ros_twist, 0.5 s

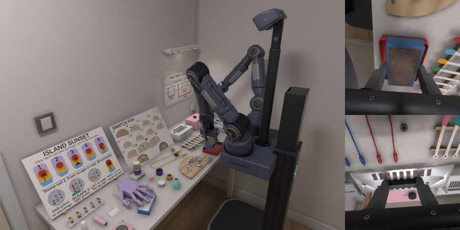R 427 -250 965, 36 -1 -93, 2 100 0, 49. L 276 57 888, 3 -36 -93, 100 9 0, 55. Base. Camera -295 1213 1595, 56 -74 -37, -80 -59 -3

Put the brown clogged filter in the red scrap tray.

right_twist: {linear: {x: 0.000, y: 0.000, z: 0.000}, angular: {x: 0.00, y: 0.00, z: 0.00}}
right_gripper: {position: 0.039}
left_twist: {linear: {x: 0.006, y: -0.088, z: -0.053}, angular: {x: 0.00, y: 0.00, z: 0.00}}
left_gripper: {position: 0.045}
cmd_vel: {linear: {x: 0.000, y: 0.000}, angular: {z: 0.000}}
